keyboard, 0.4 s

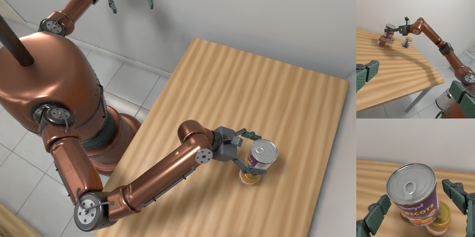R 175 733 170, 81 57 -10, -4 -12 -99, 108. L -259 562 738, 28 24 -93, -90 -27 -34, 138. Camera 917, -13 91 40, 99 14 0

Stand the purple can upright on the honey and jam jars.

R> a47 r49 w6 i3 e2
